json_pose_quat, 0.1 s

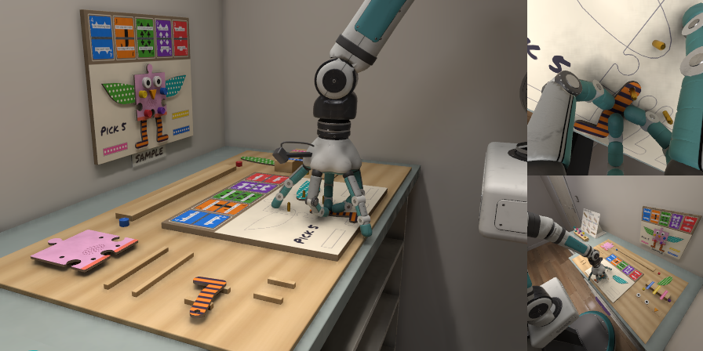R 422 67 22, 2 0 -100, -28 -96 -1, 16, tips 0 -15 132, 100 -35 138, 11 15 134, -8 12 130, -97 -31 141. Base. Camera 171 903 336, 40 -87 -27, -91 -42 0
{"arm": {"position": [0.422, 0.067, 0.022], "rotation": [0.002, -0.990, 0.142, -0.009], "gripper": 0.016, "thumb": [0.000, -0.015, 0.132], "index": [0.100, -0.035, 0.138], "middle": [0.011, 0.015, 0.134], "ring": [-0.008, 0.012, 0.130], "little": [-0.097, -0.031, 0.141]}, "base": [0.000, 0.000, 0.000]}

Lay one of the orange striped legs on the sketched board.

{"arm": {"position": [0.421, 0.070, 0.018], "rotation": [0.000, -0.984, 0.177, 0.001], "gripper": 0.012, "thumb": [0.000, -0.013, 0.130], "index": [0.098, -0.032, 0.140], "middle": [0.008, 0.009, 0.130], "ring": [-0.010, 0.012, 0.132], "little": [-0.098, -0.032, 0.141]}}
